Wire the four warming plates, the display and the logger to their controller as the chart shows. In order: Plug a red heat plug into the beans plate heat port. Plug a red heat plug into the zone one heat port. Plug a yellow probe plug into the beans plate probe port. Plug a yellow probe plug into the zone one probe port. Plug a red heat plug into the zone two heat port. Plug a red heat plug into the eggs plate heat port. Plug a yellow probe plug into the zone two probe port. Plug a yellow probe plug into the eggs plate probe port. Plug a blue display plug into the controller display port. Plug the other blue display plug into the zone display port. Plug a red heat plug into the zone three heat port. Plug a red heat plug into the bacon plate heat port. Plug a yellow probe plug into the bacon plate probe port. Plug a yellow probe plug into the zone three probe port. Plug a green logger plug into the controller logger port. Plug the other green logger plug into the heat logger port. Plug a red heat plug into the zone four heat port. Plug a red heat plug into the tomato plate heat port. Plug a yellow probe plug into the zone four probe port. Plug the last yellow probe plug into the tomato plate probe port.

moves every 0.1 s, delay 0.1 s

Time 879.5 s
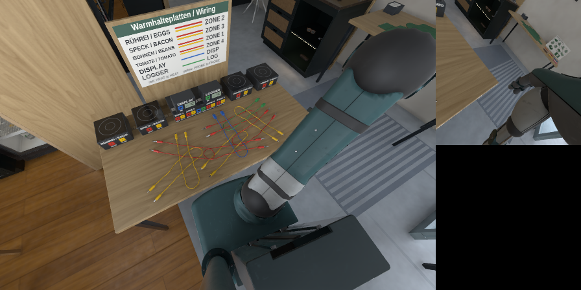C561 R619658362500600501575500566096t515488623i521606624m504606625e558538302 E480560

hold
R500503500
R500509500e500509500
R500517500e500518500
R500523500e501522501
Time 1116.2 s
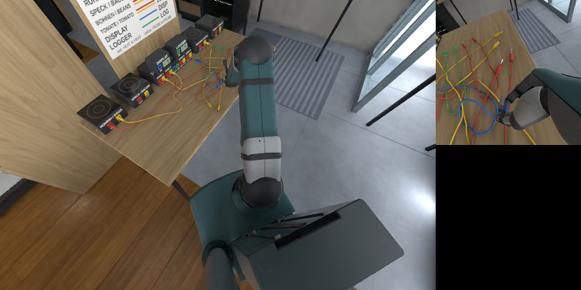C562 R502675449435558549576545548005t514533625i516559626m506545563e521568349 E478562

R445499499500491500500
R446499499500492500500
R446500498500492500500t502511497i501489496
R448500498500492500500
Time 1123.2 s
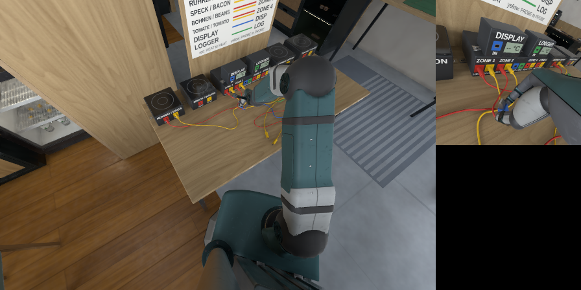C562 R529676406471595511530498595004t515533625i516560626m506545563e543559316 E516562

R478511482497488494500
R481511486498490495500
R483511489499490495500
R483512490499489494500
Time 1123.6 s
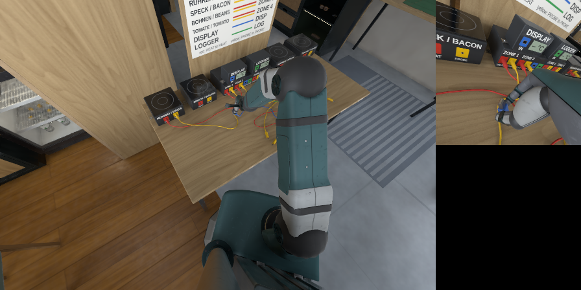C562 R521681398479598503514499599004t515533625i516560626m506545563e539560316 E516562

R484512491499490495500
R484510492499492496500
R485509493499494498500
R487508494500497500500
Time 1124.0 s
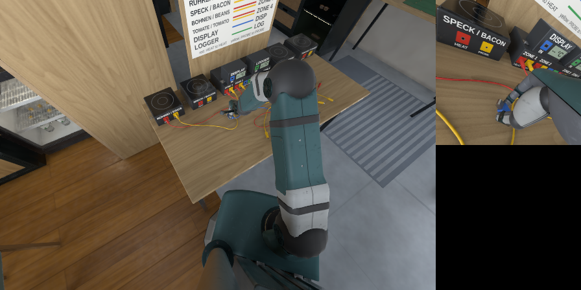C562 R514686394486599500499500600004t515533625i516560626m506545563e535562317 E516562

R487507495500498501500
R488507496500498500500
R490507496500498500500
R492506497500498500500
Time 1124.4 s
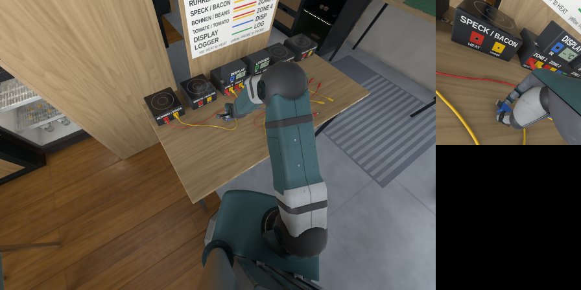C562 R509690392486599499496500600004t514533625i516560626m506545563e532564318 E516562

R495504498
hold
hold
Rt502512496i502488496
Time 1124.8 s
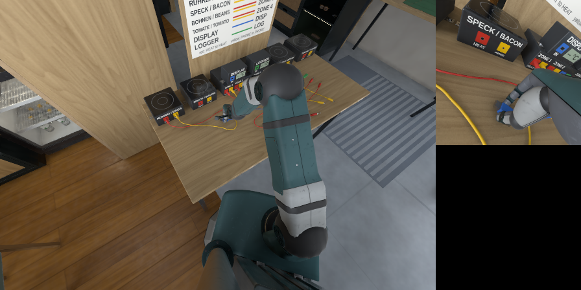C562 R507691392486599499494500600004t514533625i516560626m506545563e531565318 E516562

Rt502511497i502490497
hold
hold
Ri502489497
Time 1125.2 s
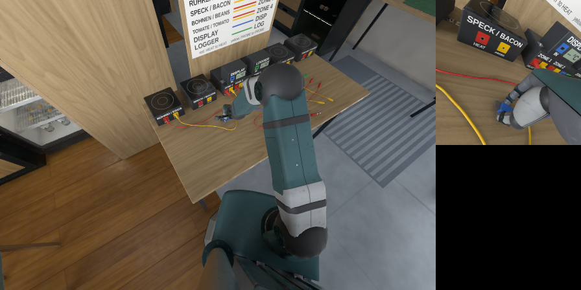C562 R507691392486599499495500600004t514533625i516560626m506545563e531565318 E516562

Ri501489497
hold
hold
hold
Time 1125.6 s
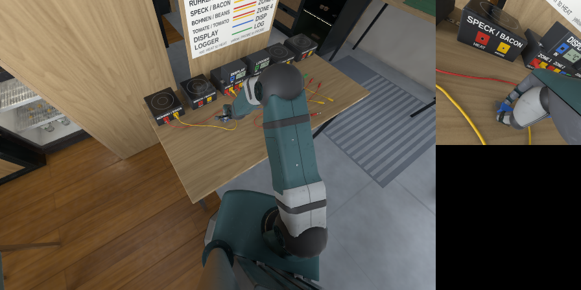C562 R507691392486599499495500600004t514533625i516560626m506545563e531565318 E516562

Rt502512496i502488496
hold
Rt501506498i501494498
Rt500499500i500501500
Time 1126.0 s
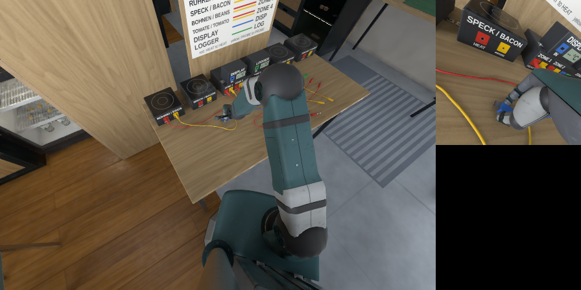C562 R507691392486599499495500600004t514533624i516560626m506545563e531565318 E516562

Rt500498500i499503500
Rt500496500i499505500
Rt501489500i499512500m500500502
Rt501489500i499512499m500500504
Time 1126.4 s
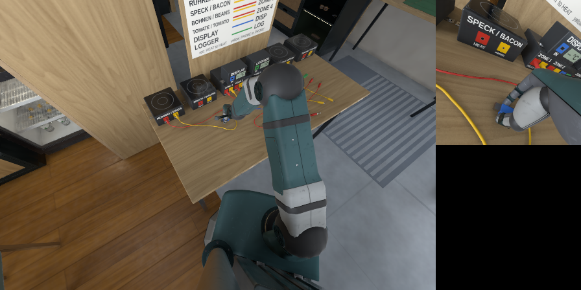C562 R507691392486599499495500600012t514528625i515564626m506545563e531565318 E516562

Rt502490500i500511499m500497506
Rt501496500m500498508
Ri501499500m500500506
Ri500496501m500501505
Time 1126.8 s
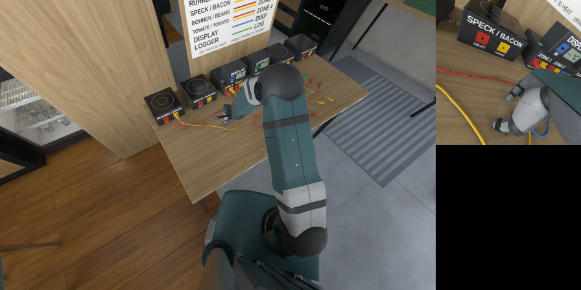C562 R507691392486599499495500600024t515520624i515574625m506543572e531565318 E516562

Rt500501500
hold
Ri500497500
Rt500509499i501491498m500500499
Rt500503500i500498499m500501500
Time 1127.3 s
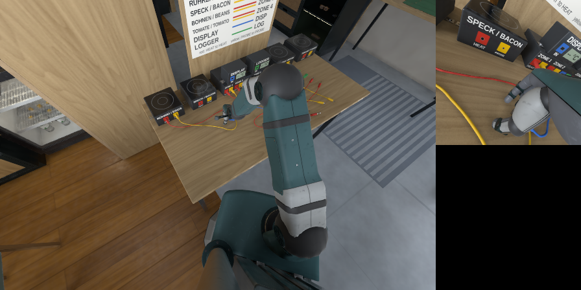C562 R507691392486599499495500600019t515522624i515569626m506543574e531565318 E516562

hold
Rm500500501
Ri500502500
Rt500498500
R500496500
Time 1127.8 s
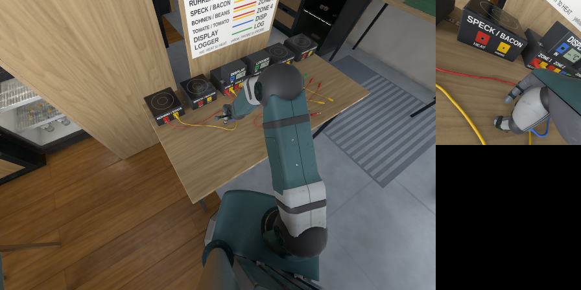C562 R507691392486599499495500600017t515524624i515569625m506544574e531565318 E516562

R500488500
R502484501501498498500
R503485502502494496500
R505489503502491493500t500501500
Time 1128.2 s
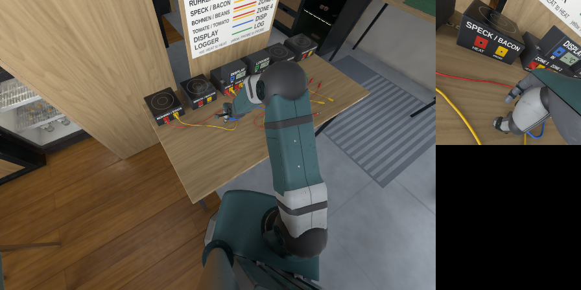C562 R508687392487599499493500600019t515523624i516570625m507543574e532562316 E516562

R506494504502489491500
R507497504503488490500
R507498504503487490500
R507498504503488490500
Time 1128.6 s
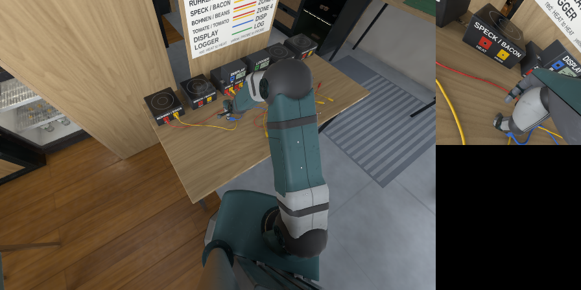C562 R511684394502600503475498597018t515523624i516570625m507543574e533560315 E516562

R507498504503488490500
R506498504503488490500
R506498504503489491500
R505498503502492493500
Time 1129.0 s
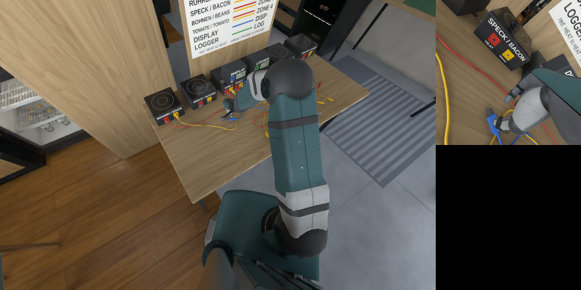C562 R514683395514599508459498591018t515524624i516570625m507543574e533560315 E516562

R504499502501495496500
R502499501501497497500
R501500500
R500500500500500500500
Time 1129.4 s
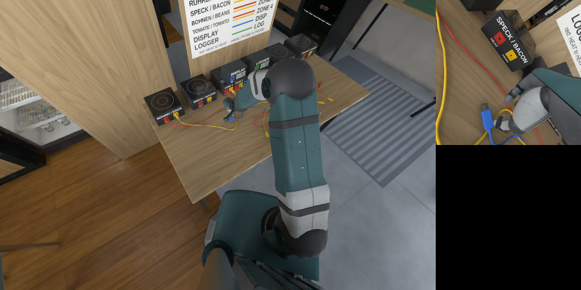C562 R516682396521597512450500587018t515524624i516570625m507543574e534560315 E516562

hold
Rt500498500i500502500
R502493499
R504482498500501500500
R513473495500502500500
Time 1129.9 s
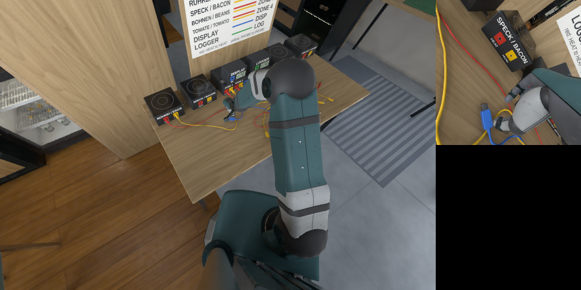C562 R517680396521597512451500587020t515522624i516572625m507543574e534557313 E516562

R525469490500504500500
R535471486500506500500
R542478483499508500500
R547485482499509500500
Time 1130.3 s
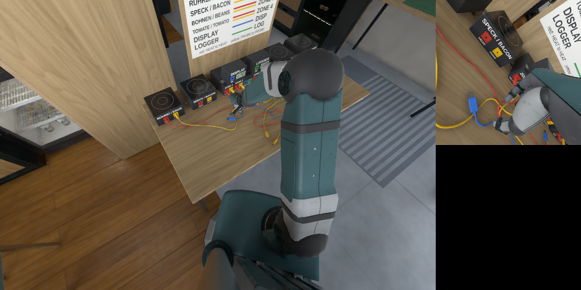C562 R526669392522597511456499590021t515522624i516572625m507543574e539549306 E516562

R550491482500510500500
R551496482500510500500
R551499482499510500500
R552501481499511500500
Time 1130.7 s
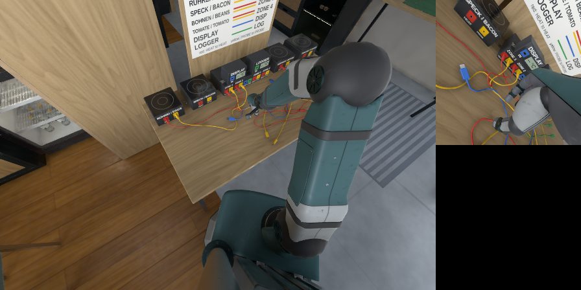C562 R546664384523597508469499595021t515522624i516572625m507543574e547543299 E516562

R552500481500511500500
R552500480500511499500
R552500480500512499500
R551500481500512500500
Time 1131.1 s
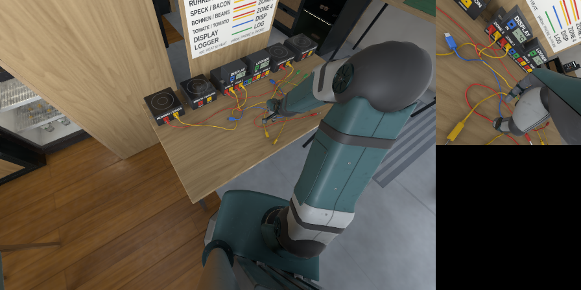C562 R570664374524597503488499599021t515522624i516572625m507543574e557540294 E516562

R549500482499511500500
R540500486499509499500
R529500490500506499500
R518500493500504499500
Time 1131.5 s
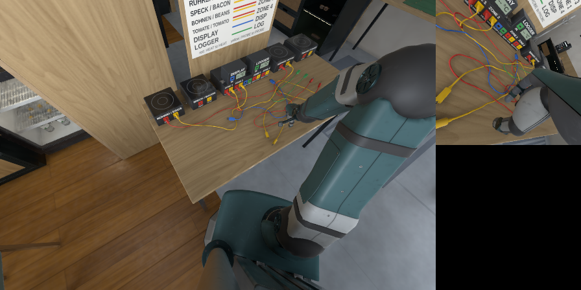C562 R587664368524597500502500600021t515522624i516572625m507543574e561540292 E516562

hold
R503500499
hold
hold
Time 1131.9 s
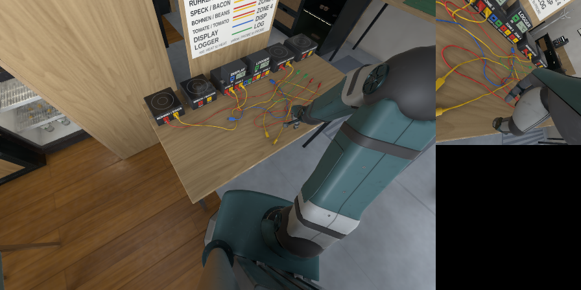C562 R591664366524597499505500600021t515522624i516572625m507543574e563540291 E516562

hold
B499500501
B495500510
B488500524
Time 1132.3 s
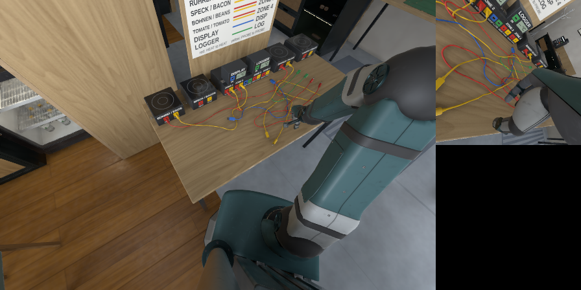C563 R591664366524597499505500600021t515522624i516572625m507543574e563540290 E516562

B480499536
R499499499 B474499544
R499499499500500500500 B470499550
B467499556
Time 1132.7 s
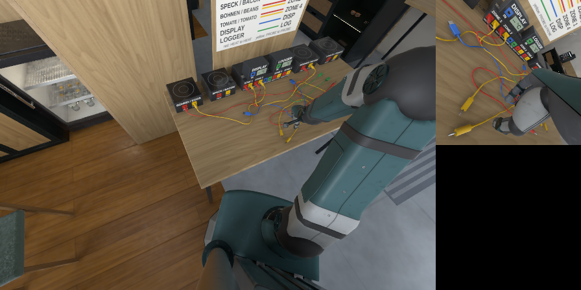C562 R591664366524597499505500600021t515522624i516572625m507543574e565540292 E516562

B467499558
R500500500 B469499556
B473500550
B478500539
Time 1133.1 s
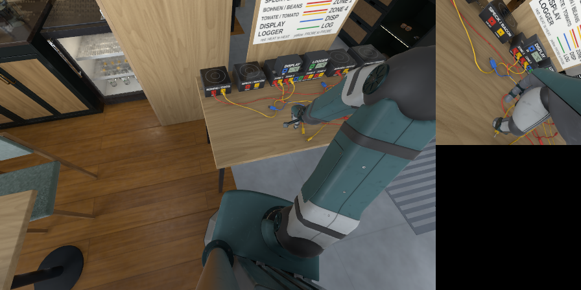C562 R591664366524597499505500600021t515522624i516572625m507543574e563540291 E516562

B485501528
B493501514
R501501501 B501501510
B508501519
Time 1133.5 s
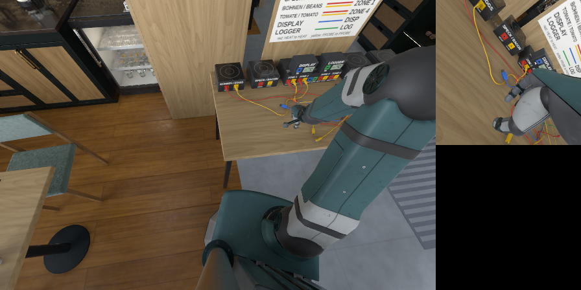C562 R591664366524597499505500600021t515522624i516572625m507543574e563540291 E516562

B515501536
R499500501 B520502552
B525503564
B528503569
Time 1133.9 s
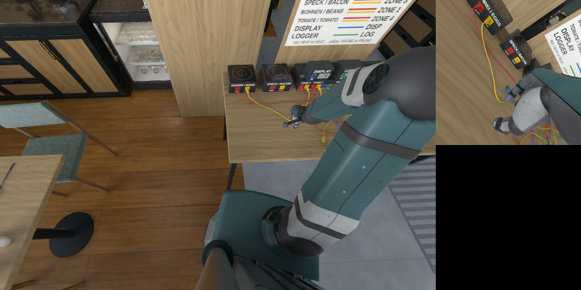C562 R591664366524597499505500600021t515522624i516572625m507543574e564540289 E516562

R499500500 B529503569
B528503567
B526503560
R500500500 B522502548
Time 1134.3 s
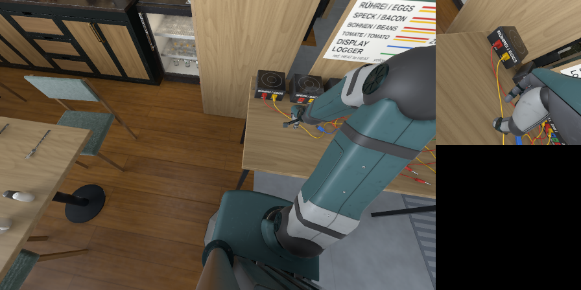C562 R591664366524597499505500600021t515522624i516572625m507543574e563540291 E516562

R501500500 B515502533
B508501517
R500499498
R501499499
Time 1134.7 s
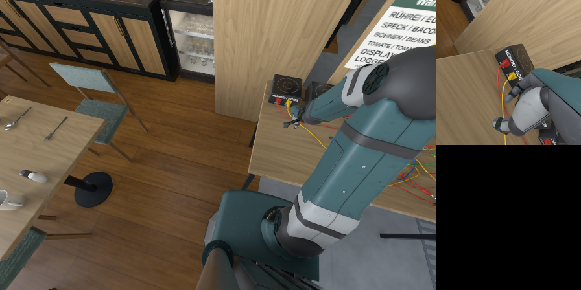C562 R591664366524597499505500600021t515522624i516572625m507543574e563540291 E516562

hold
hold
hold
B500500500 E492500
E469500
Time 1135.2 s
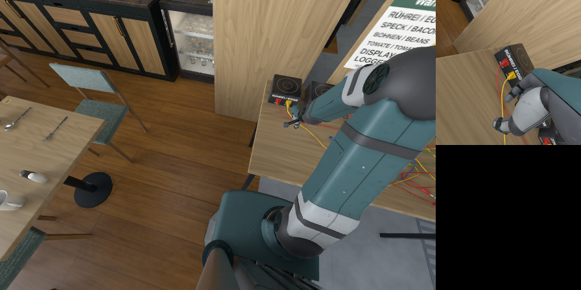C562 R591664366524597499505500600021t515522624i516572625m507543574e563540291 E516562

E437500
E405500
E383500
E377500
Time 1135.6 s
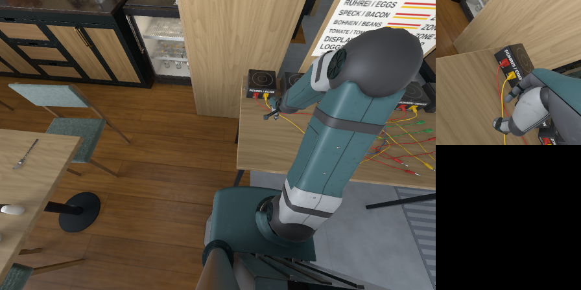C562 R560664384524597504483500599021t515522624i516572625m507543574e549540304 E503562

E389500
E416500
hold
hold
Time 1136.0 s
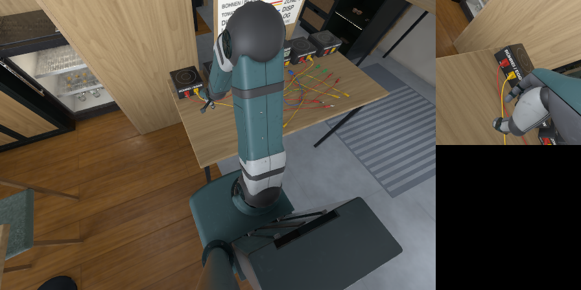C562 R481664395519597515439500579021t515522624i516572625m507543574e509540320 E475562

hold
hold
hold
hold
hold
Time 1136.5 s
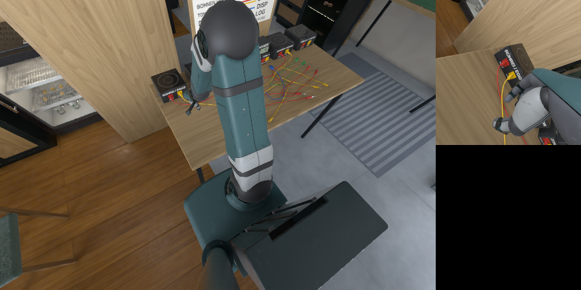C562 R469664393518597516433500574021t515522624i516572625m507543574e502540320 E470562

R508500505500502500500
R516500512500504500500
R526500519500507500500
R535500525500509500500
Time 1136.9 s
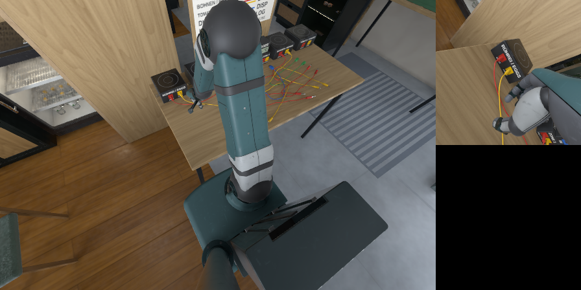C562 R473664397519597515436500577021t515522624i516572625m507543574e503540321 E470562

R540500529500510500500
R542500530500511500500
R543501530500510500500
R544502530500510500500
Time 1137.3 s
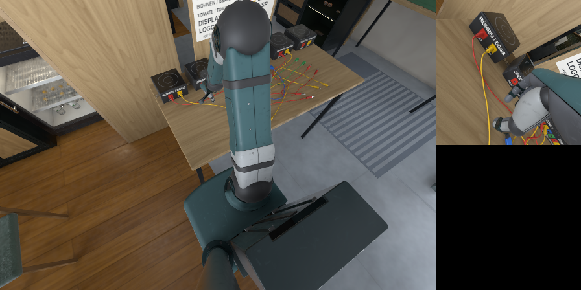C562 R493664411521597511451500587021t515522624i516572625m507543574e510543328 E470562

R544502531501509500500
R544503530501509499500
R544503530500509500500
R543505530500509500500
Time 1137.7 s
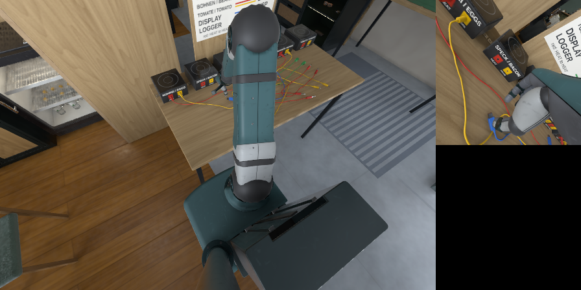C562 R511666424522597508464500593021t515522624i516572625m507543574e517548335 E470562

R539511527501507500500
R533518522501505499500
R523526515501504499500
R514531508
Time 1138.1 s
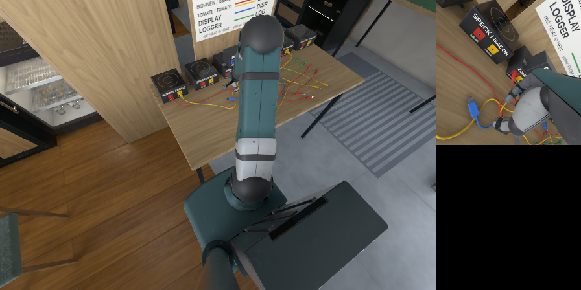C562 R525673433523597506472500596021t515522624i516572625m507543574e522557344 E470562

R506527503500501500500
R502518501
R500509500
hold
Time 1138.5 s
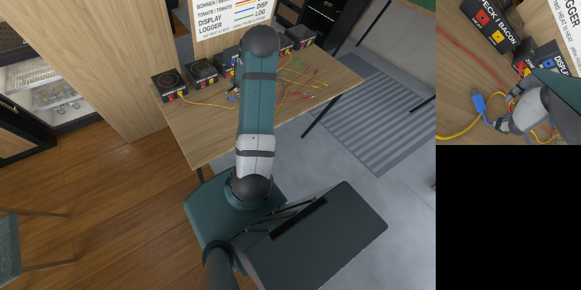C562 R526682434523597506473501596021t515522624i516572625m507543574e523562348 E470562

hold
hold
R495503497500499500500
R490506494500498500500
R488509493500498500500
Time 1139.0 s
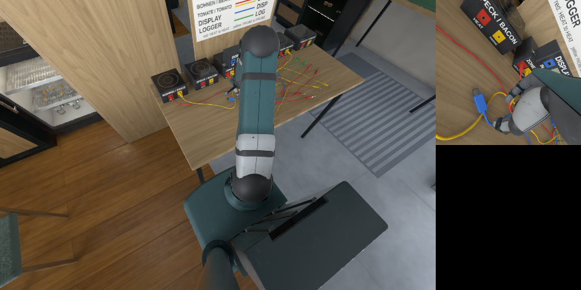C562 R525683434523597506472500596021t515522624i516572625m507543574e522562348 E470562

R488512494500498500500
R492513495500498500500
R496513498
R498512499
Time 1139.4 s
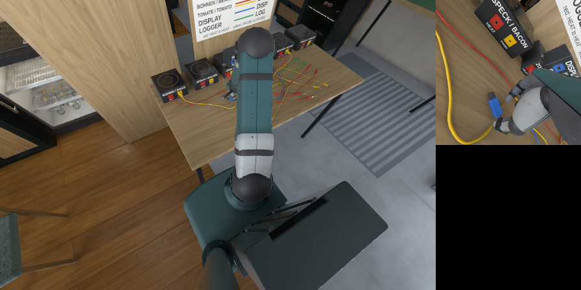C562 R521688431523597507470500595021t515522624i516572625m507543574e521565350 E470562

R499510500t500506500i500496500
R500505500t500511500i500490500
R500503499t500506500i499495501
Rt501509498i500494499m500500499
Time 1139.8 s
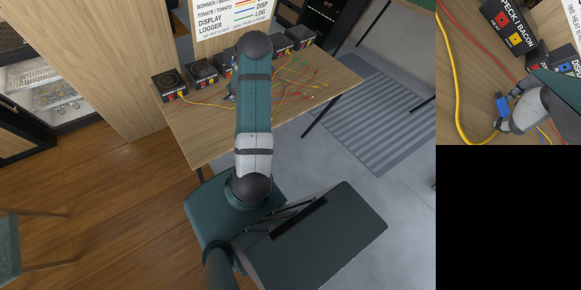C562 R521691431523597507470500595017t514524625i515569625m507543574e521566352 E470562

Rt502516496i502486496m500500497
Rt502521494i503481494
Rt502516495m500500497
Rt502515495m500500497
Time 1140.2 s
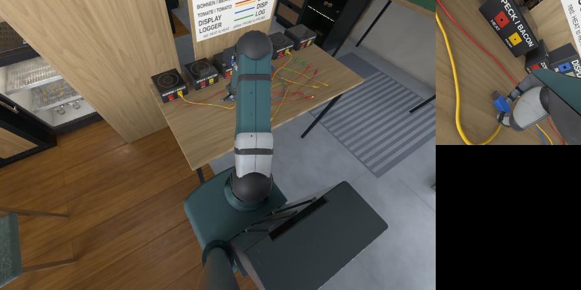C562 R520691431523597508469500595003t515534623i515562624m507543572e521567351 E470562

R500503499499501501500t502515495i503484495m500500497
R501502499499505503500m500500497
R502502500498509507500m500500497
R502502500497516511500t502516494i502483494m500500497
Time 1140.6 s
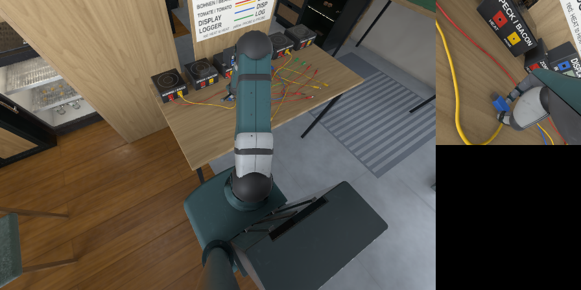C562 R520691432521598507472499596003t515535623i516561625m507543568e521566351 E470562

R503502500497521515500
R504502500499524517500t503517494m500500497
R505502499500525518500
R505502499502526519500
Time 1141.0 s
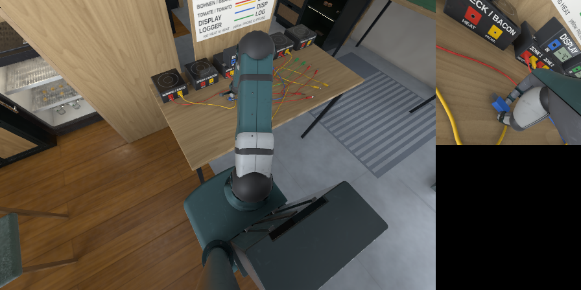C562 R521691432501600501501499600003t514534623i516561625m507544565e522567352 E470562

R504503498504526519500t504516495i503485495m500501499
R504503497506525519500
R504503496508524519500t505514496m500501499
R503504496510523519500t505513496i501486495
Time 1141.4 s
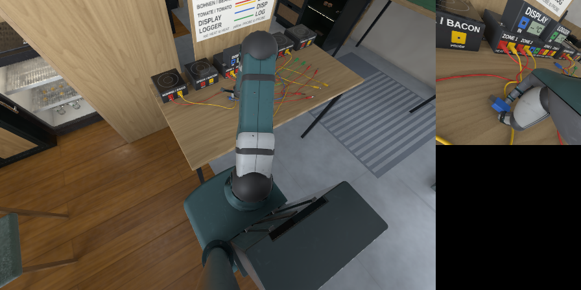C562 R521691431475596512539499592003t513535623i516562625m507544563e524567352 E470562

R502505496512521520500t505512496
R502506495515520520500t503512496
R502507495517517520500t503511497i502487496
R502507495518515519500
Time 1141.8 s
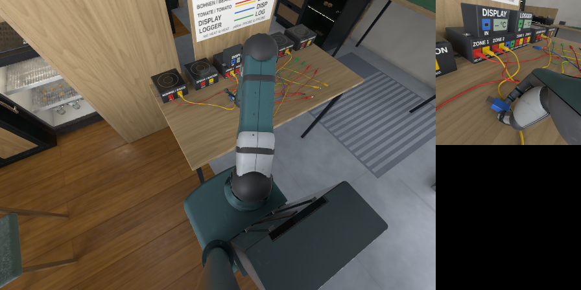C562 R521691431456581540566499575003t515535623i515562625m507545563e525570353 E470562

R502508495518512517500
R501507496514508513500i502488496
R501505498510505509500t502513496i502486495
Rt502516494i502482493
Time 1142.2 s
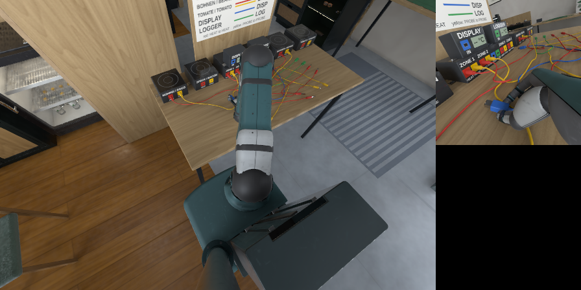C562 R522692430449555566578500562003t515535624i516562625m507545563e526579358 E470562

R500503499t502517494
hold
hold
hold
hold
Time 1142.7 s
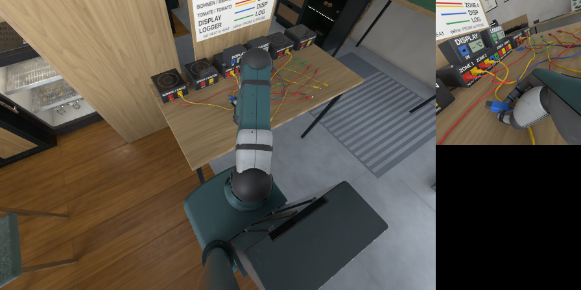C562 R522692431448550569580499561003t515536623i515562625m507545563e526582359 E470562

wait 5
R496497498500500501500
R492491497500499501500
R486493497501498501500
R483501497502497502500t502511496i502487496
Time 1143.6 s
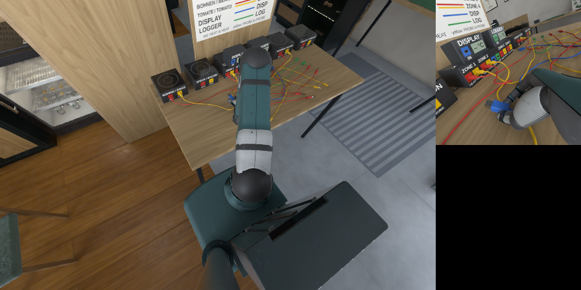C562 R520690430447549569579500561003t514536623i515562625m507545563e525580358 E470562

R487507498t501506498i501492498
R493510500
R497507500
Rt502508498i502489497
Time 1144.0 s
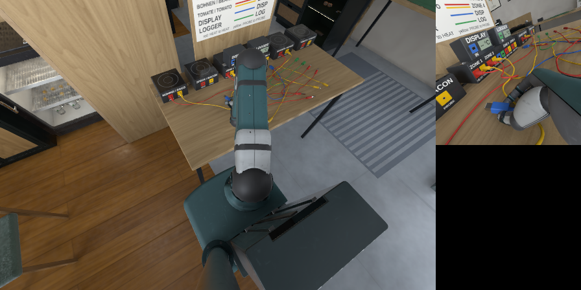C562 R514692429444547568577500563003t515535623i515563625m507545563e522583360 E470562

R499502500500500500500t501510497i502487496
Rt501512496i502485495
Rt501514495i502483494
Rt501515495i503482494
Rt502516494i504481493
